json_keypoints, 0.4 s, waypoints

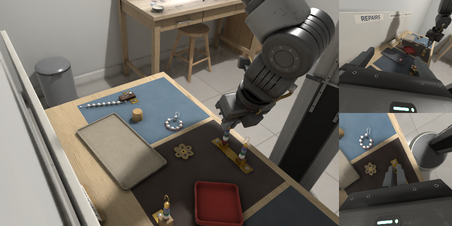R 382 -173 82, -20 -32 -93, -85 52 0, 9. L 604 259 214, 24 -94 -24, -97 -23 -7, 110. Base. Camera 842 -10 507, -61 -46 -65, -63 77 4
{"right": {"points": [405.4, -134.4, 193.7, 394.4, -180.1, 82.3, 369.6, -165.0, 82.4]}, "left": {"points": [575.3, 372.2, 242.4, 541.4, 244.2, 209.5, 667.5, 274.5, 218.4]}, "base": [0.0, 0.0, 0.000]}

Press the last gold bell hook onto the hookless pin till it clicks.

{"right": {"points": [406.0, -134.3, 189.5, 391.0, -177.7, 78.1, 373.9, -167.3, 78.2]}, "left": {"points": [575.2, 371.8, 242.4, 541.3, 243.8, 209.4, 667.4, 274.1, 218.4]}, "base": [0.1, 0.0, 0.000]}
